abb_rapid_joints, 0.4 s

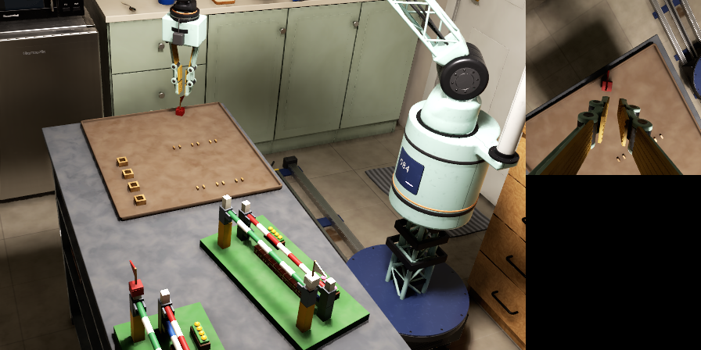R joints 31 43 89 1 48 98, 762 -441 124, 0 1 -100, -77 63 0, 18. Torso joints 155. Base. Camera 1380 1344 1122, -38 -72 -58, -91 41 9
MoveAbsJ [31.3,43.2,89.2,0.7,47.8,97.6], vmax, fine, tool0;
g_MoveTo 18.0;
Set_torso [155.0];
Set_base [0.0,0.0,0.0];

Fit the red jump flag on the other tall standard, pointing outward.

MoveAbsJ [32.7,44.3,87.7,-0.2,47.2,96.7], vmax, fine, tool0;
